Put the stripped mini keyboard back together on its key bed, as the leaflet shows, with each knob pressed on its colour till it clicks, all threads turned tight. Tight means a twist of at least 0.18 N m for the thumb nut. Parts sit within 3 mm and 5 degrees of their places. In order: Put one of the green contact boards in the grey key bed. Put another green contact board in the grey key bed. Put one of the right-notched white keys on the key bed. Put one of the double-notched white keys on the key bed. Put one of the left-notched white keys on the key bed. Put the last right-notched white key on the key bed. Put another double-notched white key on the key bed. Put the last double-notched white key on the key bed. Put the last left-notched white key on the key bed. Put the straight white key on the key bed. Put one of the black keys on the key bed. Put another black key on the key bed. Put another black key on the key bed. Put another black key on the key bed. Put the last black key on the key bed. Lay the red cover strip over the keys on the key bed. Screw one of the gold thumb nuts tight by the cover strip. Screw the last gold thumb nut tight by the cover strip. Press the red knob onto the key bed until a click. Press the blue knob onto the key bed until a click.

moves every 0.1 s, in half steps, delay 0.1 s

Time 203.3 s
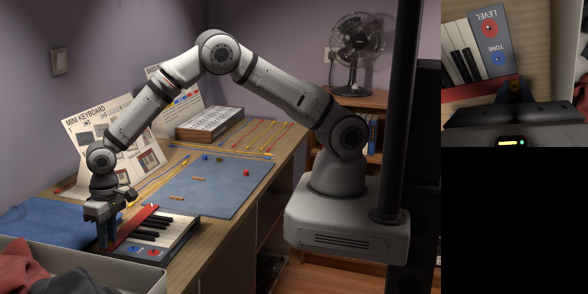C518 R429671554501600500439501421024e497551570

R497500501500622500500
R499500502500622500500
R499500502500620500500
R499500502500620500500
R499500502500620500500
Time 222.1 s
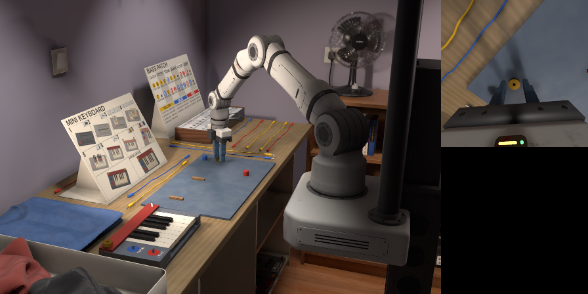C518 R499681736500600500549500413035e535565671

hold
hold
R500500500500500500465
hold
hold
hold
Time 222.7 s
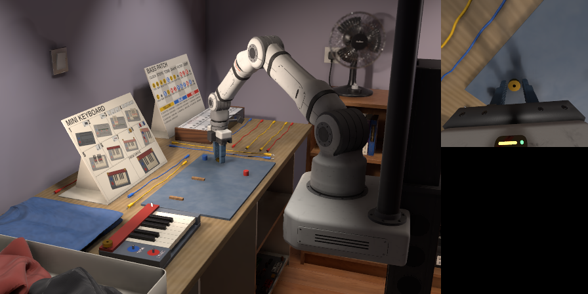C518 R499681736500600500549500413026e535566671

hold
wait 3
R500484500
R500468500
R499448496502498501500
R498438489500494500500
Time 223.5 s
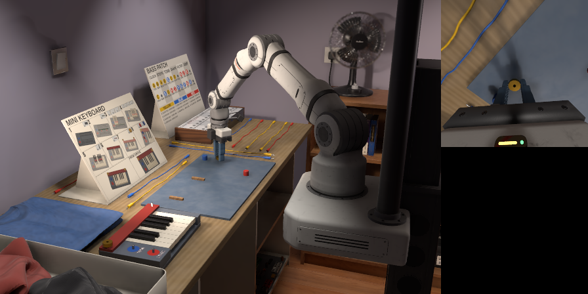C518 R499677736500600500549500413025e535562669

R490432469500484500500
R481438445500472500500
R468456415500458500500
R459474393499446497500
R453490378499438497500
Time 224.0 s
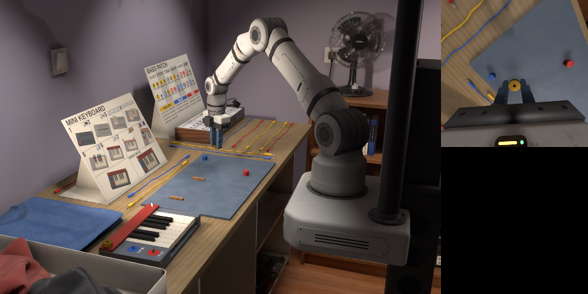C518 R494663723500600501568501427025e534547658

R453496374498436499500
R453500372498434499500
R453500374500434500500
R451500373500436500500
R453498374498436499500
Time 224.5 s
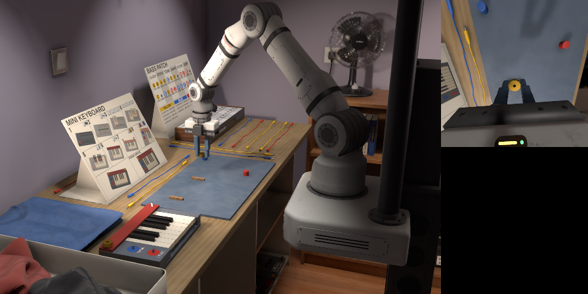C518 R480662687501600501598500481025e527537641

R453500374498436499500
R453500374497434501500
R453500372497434501500
R453498372498436499500
R451500373500436500500
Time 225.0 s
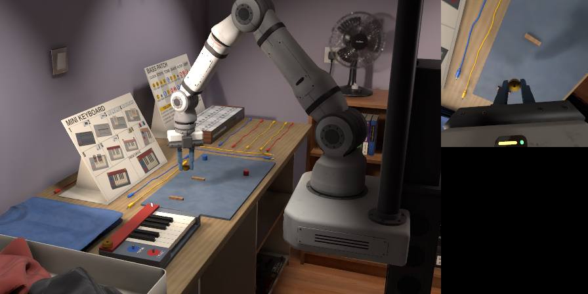C518 R469662658501600500594499533025e520532624

R451498373499436502500
R453500374497436501500
R454500376498436499500
R457500386498442499500
R464502403498452499500
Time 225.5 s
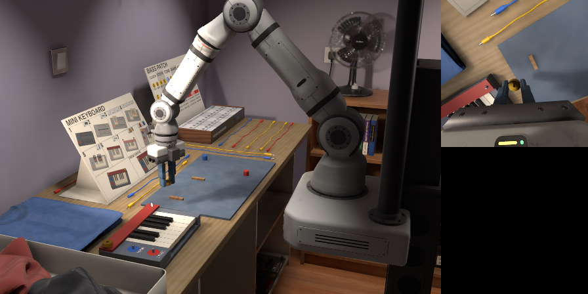C518 R457662626501600500561499579025e513532608

R475510432499466502500
R483518458499478502500
R491520482
R498518495
R500512500500500500500
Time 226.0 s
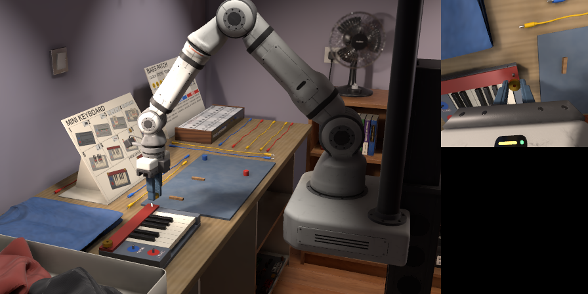C518 R452666614500600500542500591025e509534603

hold
hold
hold
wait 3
R497500503
R492502504
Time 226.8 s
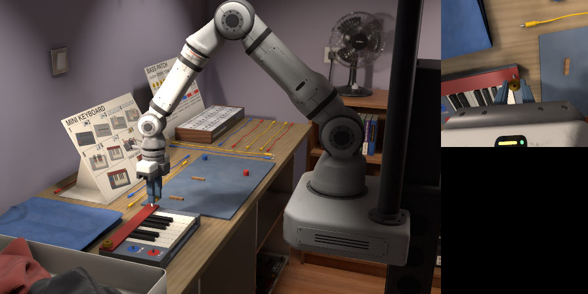C518 R452667614500600500542500591025e509535603

R488504504
R488504504
R492506504
R497506501
R500508500
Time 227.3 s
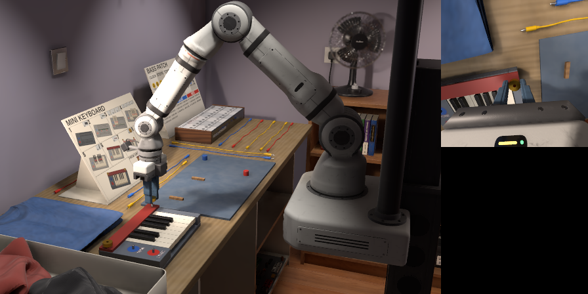C518 R449668615500600500542500591025e507537604

R503508499
R500508500
R500506500
R500504500
hold
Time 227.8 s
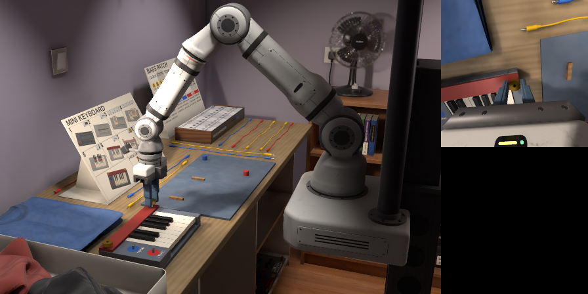C518 R450670615500600500542500591025e506538604

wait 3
R500502500
hold
hold
R500502500500546500500
R500502500500592500500
R500502500500616500500
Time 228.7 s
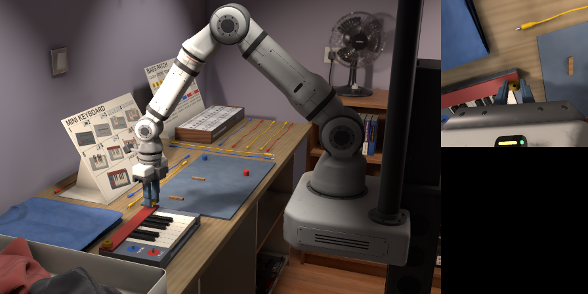C518 R450670615501600500574500567025e506538604

R500502500500618500500
R500502500500618500500
R500502500500618500500
R500502500500618500500
R500502500500620500500
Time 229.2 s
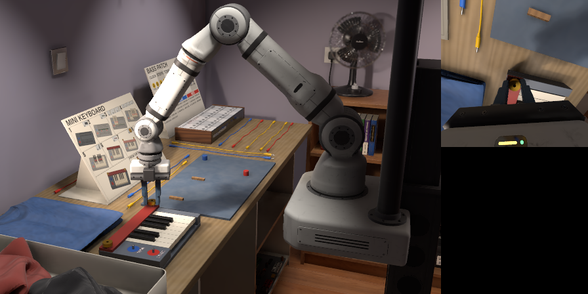C518 R450670614501600500598499481025e506538604

R500502500500620500500
R500502500500620500500
R500502500500618500500
R500502500500618500500
R500502500500620500500
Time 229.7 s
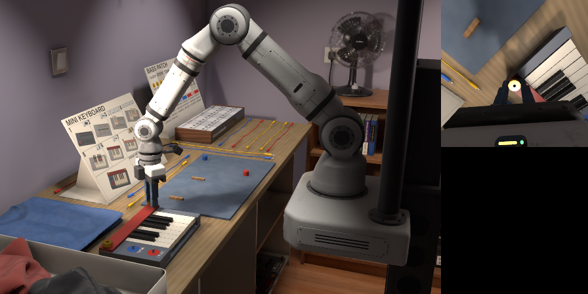C518 R450670615501600500523500403025e506538604

R500502500500620500500
R500502500500618500500
R500502500500618500500
R500502500500620500500
R500502500500620500500
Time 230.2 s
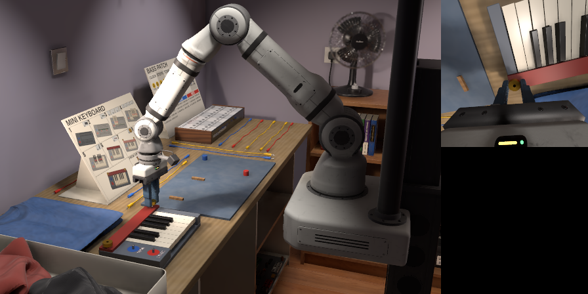C518 R450670615501600500428500431025e506538604

R500502500500618500500
R500502500500618500500
R500502500500618500500
R500502500500620500500
R500502500500620500500
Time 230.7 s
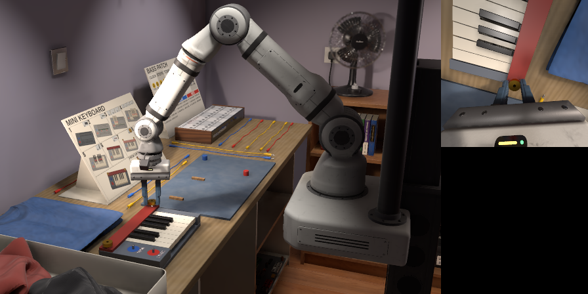C518 R450670615501600500401501517025e506538604

R500500500500618500500
R500500500500618500500
R500500500500618500500
R500500500500618500500
R500500500500610500500
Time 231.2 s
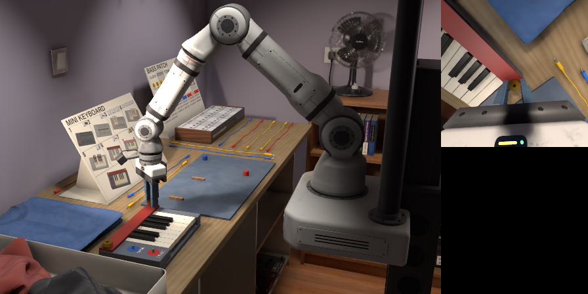C518 R450670615500600500464500593025e506538604

R500500500500572500500
R500500500500530500500
hold
hold
R500500500500500500510
R500500500500500500506
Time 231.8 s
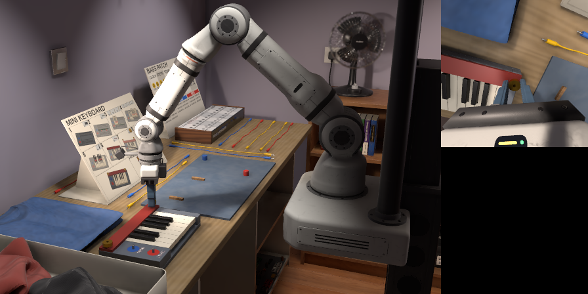C518 R450670615500600500496500600025e506538604

hold
hold
R500500500500492500500
R500500500500450500500
R500500500500404500500
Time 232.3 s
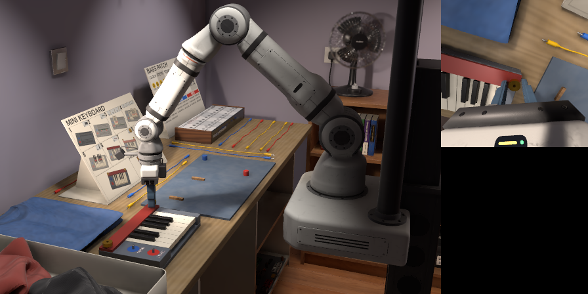C518 R449670615500600500483500599031e506538604

R500500500500380500500
R502500501500376500500
R502500501500374500500
R500500500500374500500
R500498500500374500500
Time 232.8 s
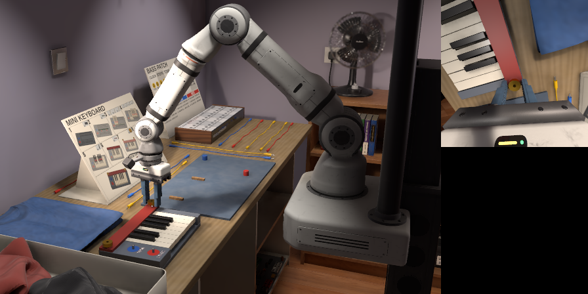C518 R450670615500600500402500521031e506538604

R500500500500374500500
R500500500500374500500
R500500500500374500500
R500498500500374500500
R503498499500374500500
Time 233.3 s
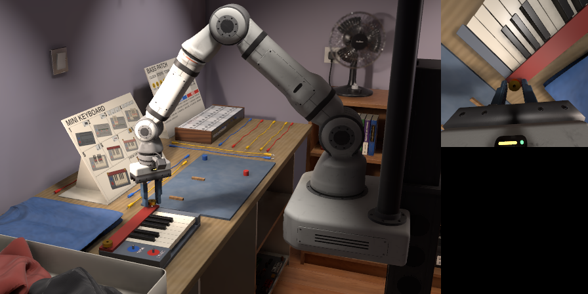C518 R449670615500600500430500429031e506538604

R500500500500374500500
R500500500500374500500
R500500500502376501500
R502500501502376501500
R500500500500374500500
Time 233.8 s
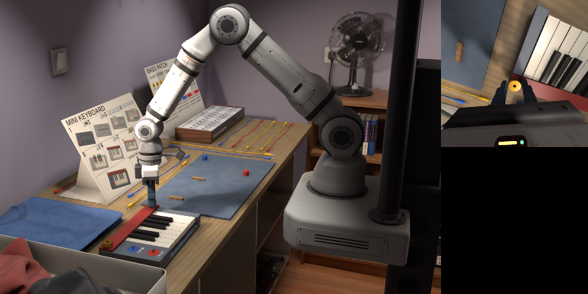C518 R450670615500600500532500405031e506538604

R500500500501374498500
R500500500500374500500
R501498498500374500500
R500498500500374500500
R500500500500378500500
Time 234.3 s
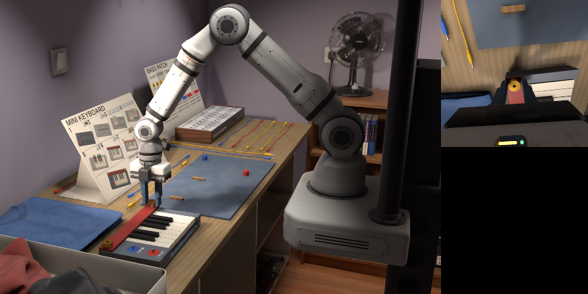C518 R450670615501600500599499487031e506538604

R500500500500400500500
R500500500500426500469
R500500500500460500500
R500500500500484500500
hold
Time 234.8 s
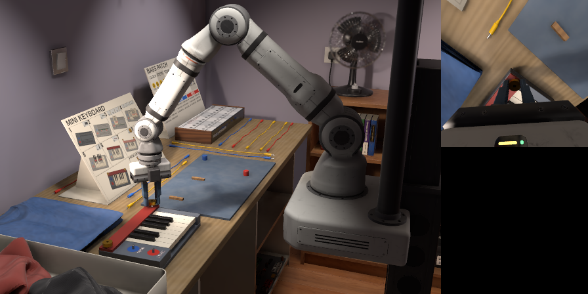C518 R450670615501600500591499542023e506538604

R500500500499508502500
R500500500499548502500
R500500500500592500500
R500500500500616500500
R500500500500620500500
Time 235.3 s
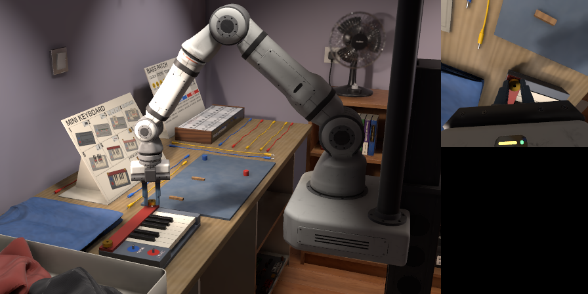C518 R450670615501600500600499490023e506538604

R500500500500620500500
R500500500500620500500
R500500500500620500500
R500500500500620500500
R500500500500622500500
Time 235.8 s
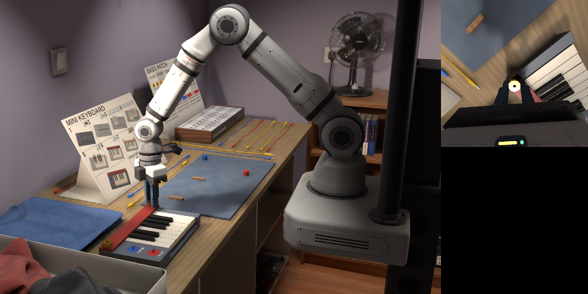C518 R450670615501600500540500409023e506538604

R500500500500622500500
R500500500500620500500
R500500500500620500500
R500500500500620500500
R500500500500620500500
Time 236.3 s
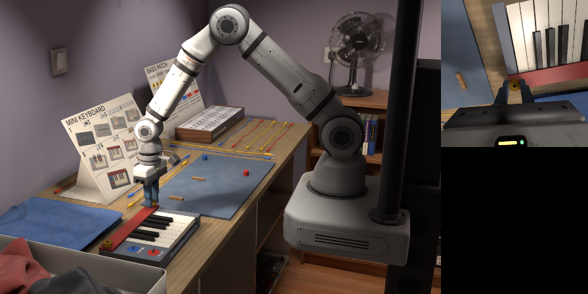C518 R450670615501600500440500420023e506538604

R500500500500620500500
R500500500500622500500
R500500500500622500500
R500500500500620500500
R500500500500620500500
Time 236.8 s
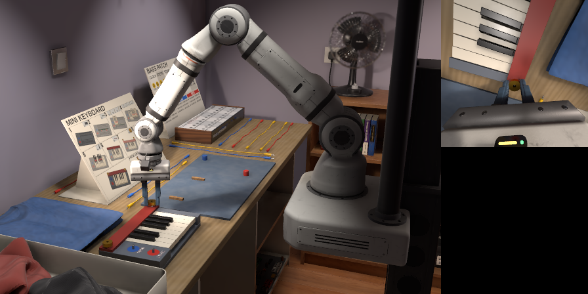C518 R450671615501600500401501514023e506538604

R500500500500620500500
R500500500500622500500
R500500500500622500500
R500500500500620500500
R500500500500612500500
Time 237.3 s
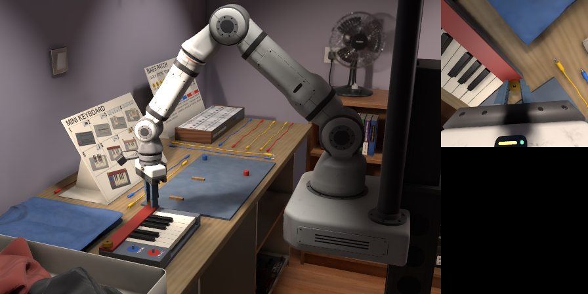C518 R450671615501600500464500593023e506538604

R500500500500574500500
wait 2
R500500500500500500500
hold
R500500500500500500510
R500500500500500500508
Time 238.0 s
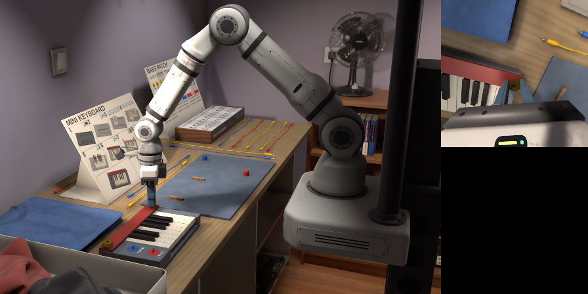C518 R450671615501600500496500600023e506538604

hold
hold
R500498500500492500500
R500498500500452500500
R500500500500406500500
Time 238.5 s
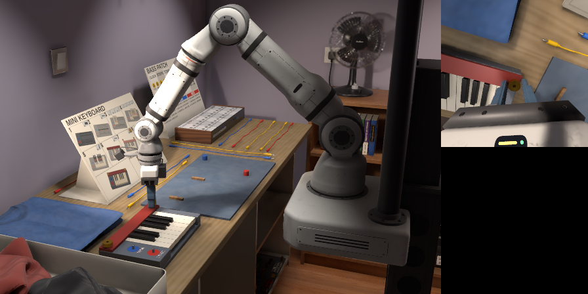C518 R449670615501600500475500597031e506538604

R502500501500380500500
R502500501500374500500
R500498500500374500500
R500500500500374500500
R500500500500374500500
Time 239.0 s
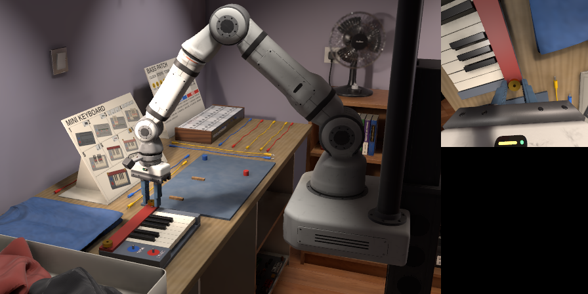C518 R449671615501600500405500532031e506538604

R500500500500374500500
R500500500500374500500
R500500500500374500500
R502500501500374500500
R500498500501374498500
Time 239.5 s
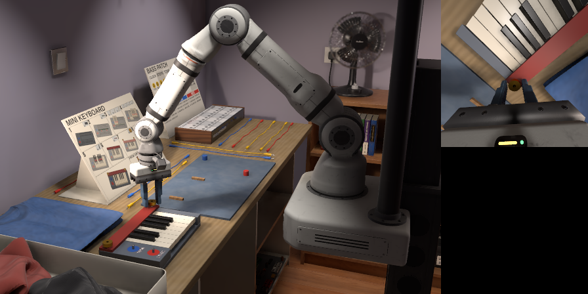C518 R450671615500600500438500422031e506538604

R501498498501374498500
R501500498500376500500
R502500501500376500500
R499500502500374500500
R500500500500374500500
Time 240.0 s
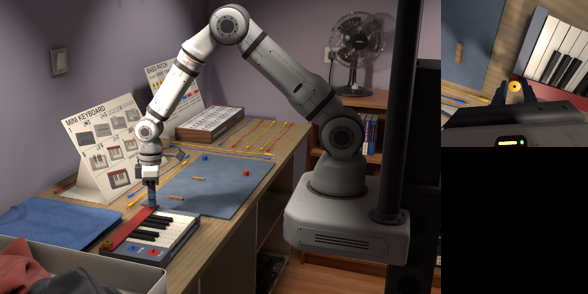C518 R450671615501600500532500405031e506538604

R500500500500374500500
R500498500500374500500
R500498500500374500500
R500500500500374500500
R500500500500374500500
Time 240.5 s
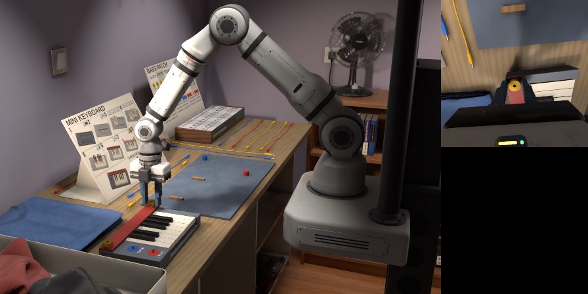C518 R450671615501600500600499497031e506538604

R500500500500374500500
R500500500500380500500
R500500500500404500500
R500500500499434502469
R501500498499466502500
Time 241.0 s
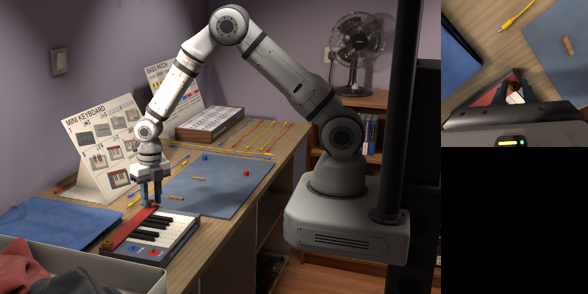C518 R449671615500600500569500572029e506538604

R502498501500488500500
hold
R500498500500508500500
R500498500500548500500
R500498500500590500500
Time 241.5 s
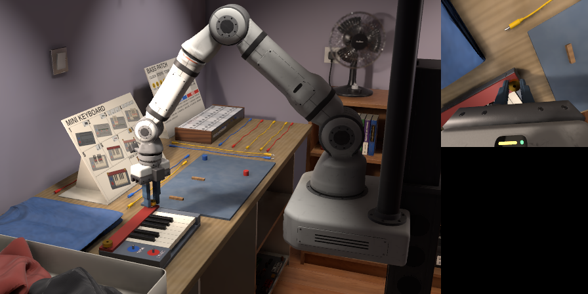C518 R450671615501600500582500558023e506538604

R500498500500614500500
R500498500500620500500
R500498500500620500500
R500498500500620500500
R500498500500620500500
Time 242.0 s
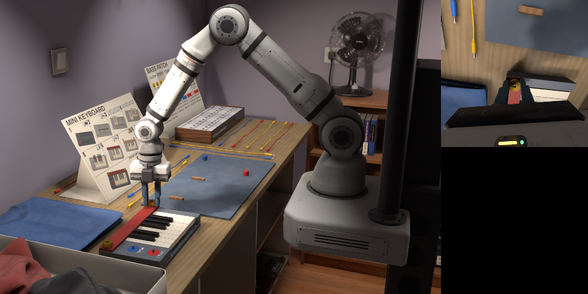C518 R450671615500600500591500458023e506538604

R500498500500620500500
R500498500500620500500
R500498500500620500500
R500498500500622500500
R500498500500622500500
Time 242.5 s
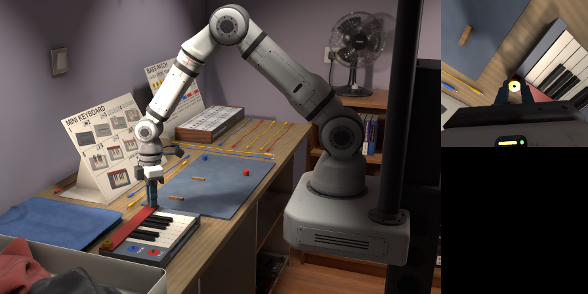C518 R450671615501600500518500402023e506538604

R500498500500620500500
R500498500500620500500
R500498500500620500500
R500498500500620500500
R500498500500620500500
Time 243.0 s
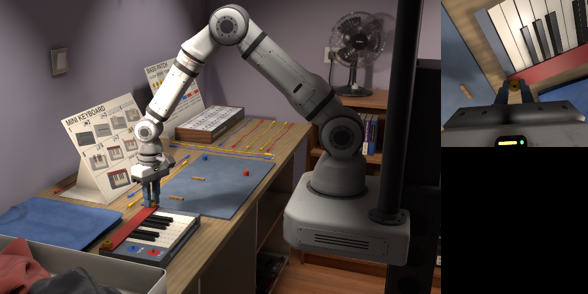C518 R450671615501600500417501444023e505538604

R500498500500620500500
R500498500500620500500
R500498500500620500500
R500498500500620500500
R500498500500620500500
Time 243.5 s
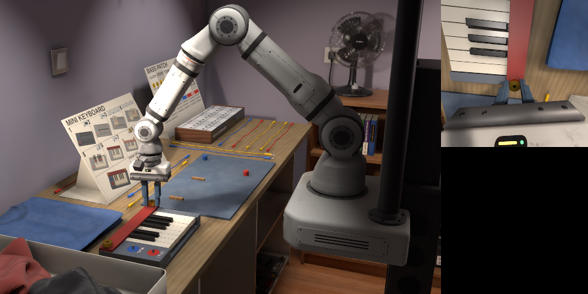C518 R450671615501600500406501535023e505538604

R500498500500620500500
R500498500500620500500
R500498500500620500500
R500498500500612500500
R500498500500574500500
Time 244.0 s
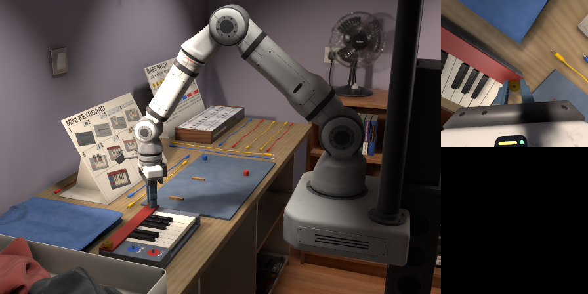C518 R450671615501600500483500599023e505538604

hold
R500498500500506500500
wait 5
R500496500
hold
hold
R500496500500500500510
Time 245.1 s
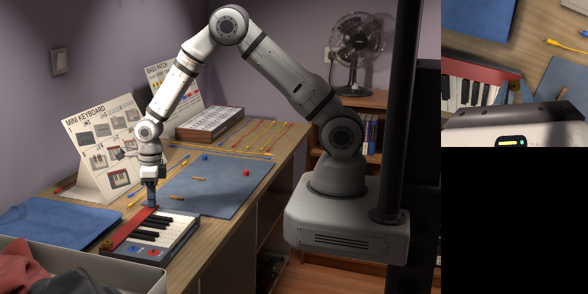C518 R450671615501600500497500600023e506538604

R500496500500500500508
hold
hold
R503500499500474500500
R503500499500426500500
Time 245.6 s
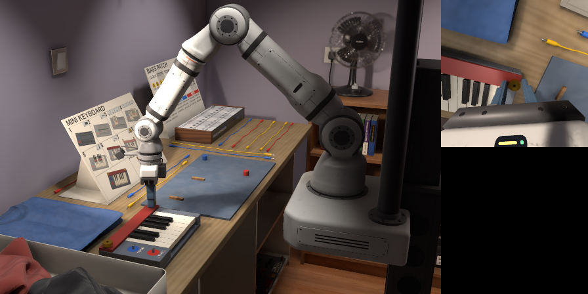C518 R449670615501600500491500600031e506538604

R500500500500390500500
R500500500500376500500
R500500500500374500500
R502500501500374500500
R500500500500374500500
